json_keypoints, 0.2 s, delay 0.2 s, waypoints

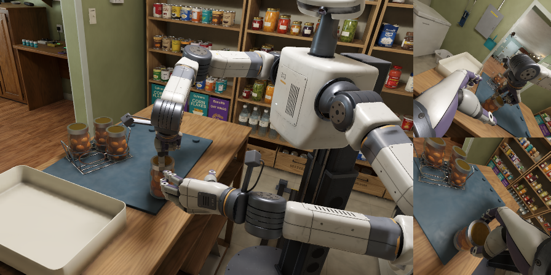R 527 30 144, 0 1 -100, -15 -99 -1, 65, tips 16 6 124, 24 87 126, 6 86 125, -10 43 56, -22 42 51. L 485 234 227, 0 -97 -26, -100 0 0, 96, tips 15 9 124, 21 -102 125, 4 -102 126, -13 -103 122, -27 -99 105. Base. Camera 612 801 623, -24 -86 -45, -97 23 8
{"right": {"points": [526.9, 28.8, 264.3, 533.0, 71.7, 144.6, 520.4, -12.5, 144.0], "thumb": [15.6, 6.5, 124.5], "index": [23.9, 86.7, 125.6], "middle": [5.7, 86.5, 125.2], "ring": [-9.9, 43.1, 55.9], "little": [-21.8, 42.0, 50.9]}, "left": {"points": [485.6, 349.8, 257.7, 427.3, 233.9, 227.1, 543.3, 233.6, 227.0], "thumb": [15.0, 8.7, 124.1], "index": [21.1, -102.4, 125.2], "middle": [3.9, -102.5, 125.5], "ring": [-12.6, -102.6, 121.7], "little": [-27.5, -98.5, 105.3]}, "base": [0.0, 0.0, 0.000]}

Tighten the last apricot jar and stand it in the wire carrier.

{"right": {"points": [570.7, -2.1, 314.3, 558.9, 31.5, 194.5, 582.5, -34.4, 194.1], "thumb": [16.5, 37.5, 120.5], "index": [22.1, 72.9, 124.4], "middle": [5.8, 70.7, 122.1], "ring": [-10.0, 43.3, 55.7], "little": [-21.2, 41.7, 51.0]}, "left": {"points": [541.5, 284.9, 257.6, 483.7, 168.7, 227.1, 599.7, 169.0, 227.0], "thumb": [15.0, 8.8, 124.3], "index": [21.0, -103.2, 125.3], "middle": [4.0, -102.4, 124.7], "ring": [-12.5, -101.6, 121.6], "little": [-28.3, -101.7, 103.3]}, "base": [-0.2, -0.2, 0.000]}
